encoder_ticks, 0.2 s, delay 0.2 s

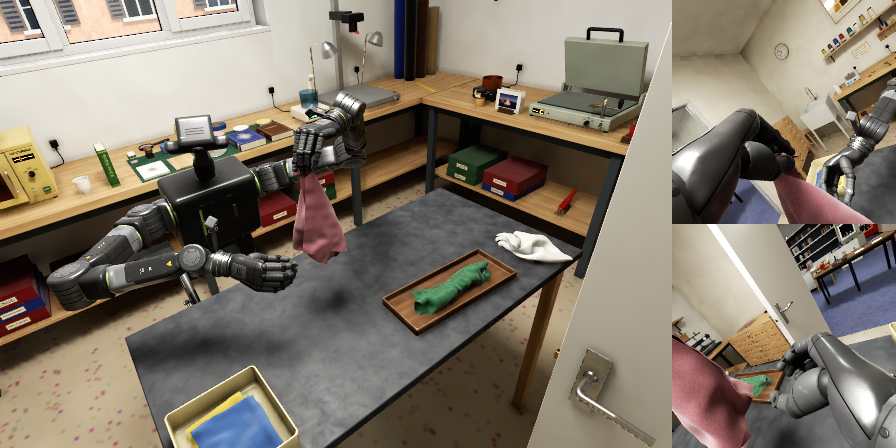R joints 106 45 -87 108 50 -23 121, 581 -4 218, 11 95 -30, 99 -8 11, 28, tips 15 25 124, 21 68 125, 4 69 126, -12 69 122, -27 71 109. L joints 123 40 -65 74 131 -62 -23, 529 92 427, 22 -61 -77, -26 72 -64, 0, tips 15 -39 125, 21 -53 126, 2 -48 125, -12 -47 122, -28 -49 109. Torso joints 179. Base. Camera 1303 -333 823, -70 47 -54, 59 80 -8
3258,2565,1060,3276,2621,1781,3425,28,15,25,124,21,68,125,4,69,126,-12,69,122,-27,71,109,3448,2507,1314,2892,3540,1345,1785,0,15,-39,125,21,-53,126,2,-48,125,-12,-47,122,-28,-49,109,179,0,0,2048

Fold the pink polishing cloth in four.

3122,2516,1210,3410,2285,1492,3647,28,15,25,125,21,68,125,4,69,126,-12,69,122,-27,71,109,3449,2506,1314,2891,3540,1344,1784,0,20,-78,105,19,-29,115,5,-39,120,-12,-47,122,-28,-49,109,179,0,0,2048
